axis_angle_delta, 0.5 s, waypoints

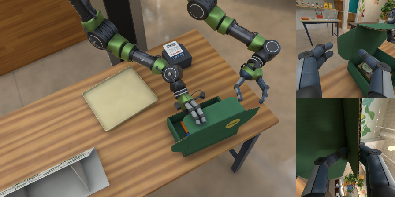R 695 108 234, 98 6 16, -16 -1 99, 2, tips 0 -2 140, 12 17 147, -12 17 147. L 650 350 197, 87 -46 -18, -47 -88 0, 62, tips 0 40 146, 12 -39 147, -12 -39 147. Base. Camera 1086 -134 1141, -53 9 -84, 32 94 -10

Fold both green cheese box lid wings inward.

right position: -4.5 -1.7 0.2; rotation: 0.28 0.95 -0.16 5.5; gripper: 5.0; thumb: 0.0 -3.1 0.5; index: 0.0 2.2 -0.1; middle: 0.0 2.2 -0.1
left position: 0.0 0.0 0.0; gripper: 6.2; thumb: 0.0 0.0 0.0; index: 0.0 0.0 0.0; middle: 0.0 0.0 0.0
base: 0.0 0.0 0.0
